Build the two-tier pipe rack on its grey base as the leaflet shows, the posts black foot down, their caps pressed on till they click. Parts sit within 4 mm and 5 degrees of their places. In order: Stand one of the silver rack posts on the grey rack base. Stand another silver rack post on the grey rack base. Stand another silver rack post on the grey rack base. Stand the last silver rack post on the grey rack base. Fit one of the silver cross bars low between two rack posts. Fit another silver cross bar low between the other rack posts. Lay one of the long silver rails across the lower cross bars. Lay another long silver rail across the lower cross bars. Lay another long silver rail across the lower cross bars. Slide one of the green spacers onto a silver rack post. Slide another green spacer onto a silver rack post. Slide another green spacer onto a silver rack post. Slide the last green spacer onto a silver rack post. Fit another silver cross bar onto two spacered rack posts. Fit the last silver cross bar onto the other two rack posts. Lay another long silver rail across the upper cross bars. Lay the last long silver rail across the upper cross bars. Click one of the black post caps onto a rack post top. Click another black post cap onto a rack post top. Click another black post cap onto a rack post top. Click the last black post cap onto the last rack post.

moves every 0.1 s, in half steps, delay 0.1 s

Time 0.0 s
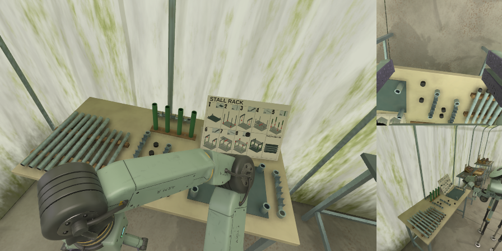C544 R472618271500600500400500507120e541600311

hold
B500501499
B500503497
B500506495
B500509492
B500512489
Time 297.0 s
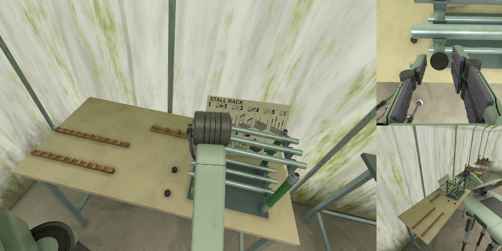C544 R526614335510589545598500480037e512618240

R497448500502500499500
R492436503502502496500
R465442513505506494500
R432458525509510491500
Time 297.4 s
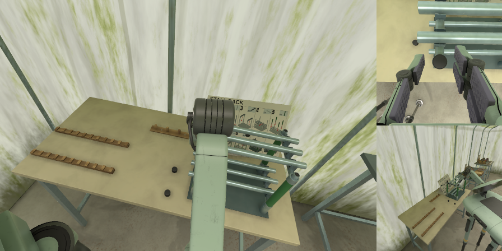C544 R526604336511588546598499479043e510612243

R412488532508510494500
R410514533505510496500
R416542537504508499500
R426560534502508503500
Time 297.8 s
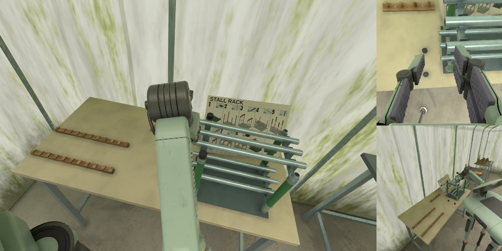C544 R509600342519585549596495472043e506606243

R442578532501508504500e511514509
R458590531499510506500e530538525
R477596529499508506500e533546525
R488602528496508505500e525538517
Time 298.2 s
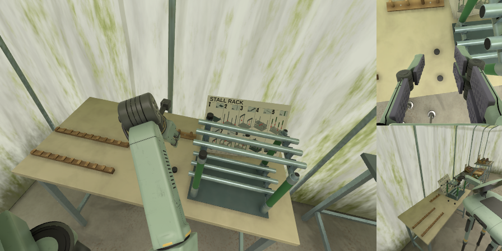C544 R496615349521585549594497466043e509609245

R499600526498508504500e516530508
R507600527498510504500e516528508
R513600528498510504500e515528511
R516600528497508502500e516530515
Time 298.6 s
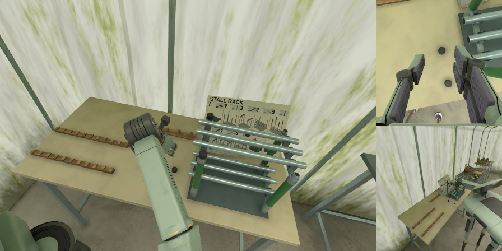C544 R496637355521586546591499459043e513616248

R520598527497508502500
R523596528497508502500
R523594528497508502500
R522586526497508502500
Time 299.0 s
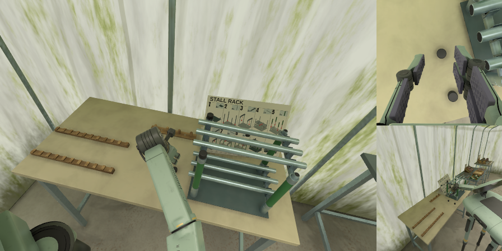C544 R500658361522588542589500454043e517622252

R517566520498506501500
R512544513
R506518505
hold
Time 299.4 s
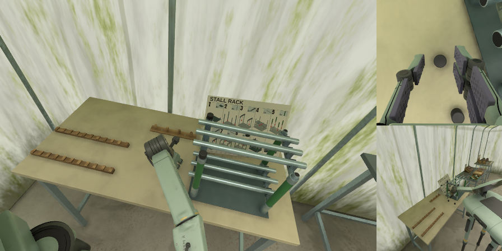C544 R503673366523589540587500450043e519627256

hold
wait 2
R499510498500502500500
R498522497
R498530497
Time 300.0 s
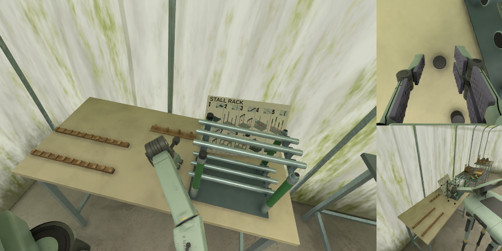C544 R503674366523589540586500450043e519627256

R499532498
R500532500
R499532498498500501500
R500528500
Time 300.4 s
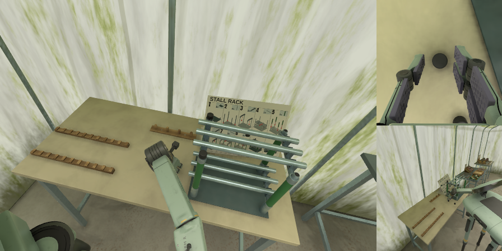C544 R503681365523589539586500449043e520630256

R500524500
R500514500
hold
hold
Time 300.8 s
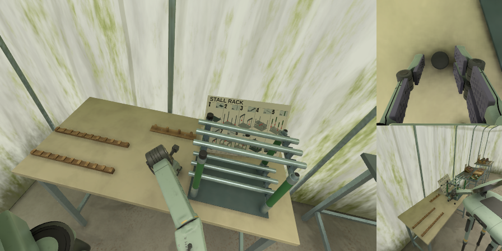C544 R503686365523589539586500449043e520632257

R500500500500500500460
R500500500500500500460
R500500500500500500460
R500500500500500500462
hold
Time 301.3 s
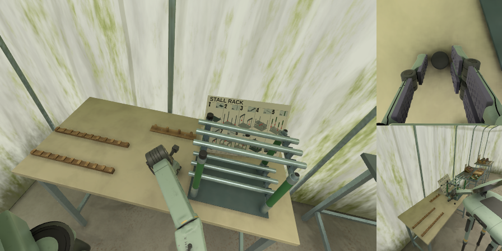C544 R503686365523589539586500449030e520632257

hold
hold
hold
hold
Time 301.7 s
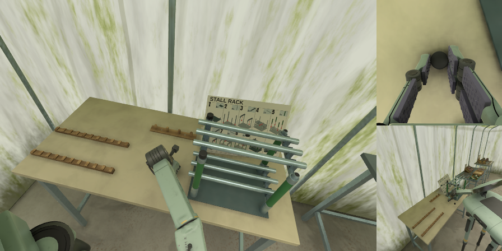C544 R503686365523589539586500449025e520632257

hold
R500484500
R498464501
R497440502500498500500
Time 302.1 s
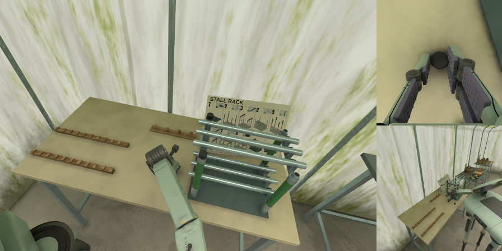C544 R503685365523589539586500449025e520632257

R491422509498494501500
R479408523497484502500
R468404534495476504500
R461402541496472505500
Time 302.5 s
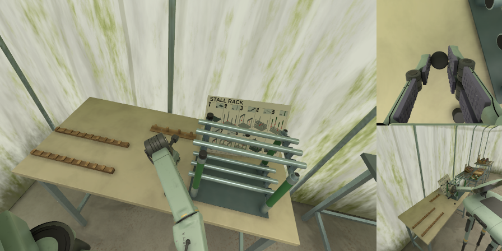C544 R501669367520590539589500454025e519625259

R459404542496472505500
R456404542498470504500
R453408541498470504500
R451408541501468504500
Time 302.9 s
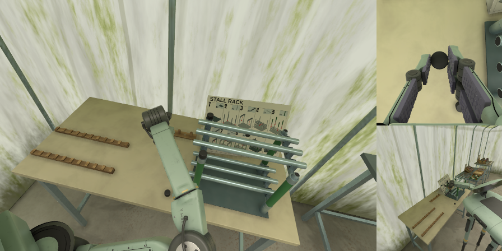C544 R492648376508592539597502474025e517617271

R449410542501466504500e485484571
R445410543502466503500e486502587
R441414545502466503500e480498589
R443418547505464504500
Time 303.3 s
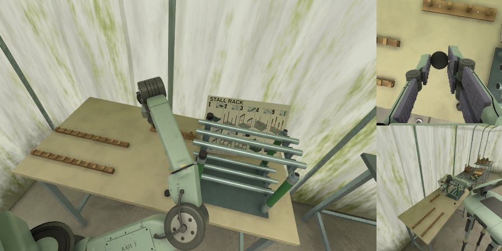C544 R481628385496592540600505499025e513614286

R439418549507464502500
R436422552508464501500
R434424556508464501500
R435432560510466500500
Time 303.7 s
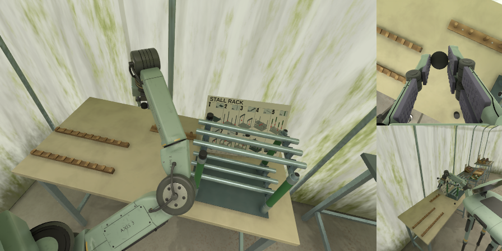C544 R468611395483590540596507525025e505609303

R436442559510470500500
R451462548509478499500
R466476535507486500500
R486490518
